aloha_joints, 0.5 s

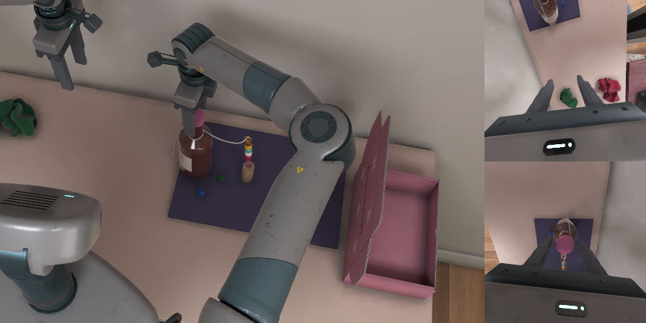R joints 102 -3 -105 81 -76 77 -24, 578 136 246, 0 0 -100, 96 27 0, 68. L joints 118 68 -102 124 107 -96 -16, 459 369 365, 0 -1 -100, -95 -31 0, 60. Torso joints 762. Base. Camera -25 -303 1411, 43 22 -88, 55 -83 7
[2.067, 1.192, -1.778, 2.168, 1.859, -1.674, -0.281, 0.47, 1.773, -0.048, -1.826, 1.421, -1.334, 1.342, -0.423, 0.53, 0.762, 0.000, 0.000, 0.000]

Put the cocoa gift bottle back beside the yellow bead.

[2.067, 1.192, -1.778, 2.168, 1.860, -1.674, -0.281, 0.47, 1.765, -0.053, -1.831, 1.413, -1.337, 1.341, -0.424, 0.22, 0.762, 0.000, 0.000, 0.000]
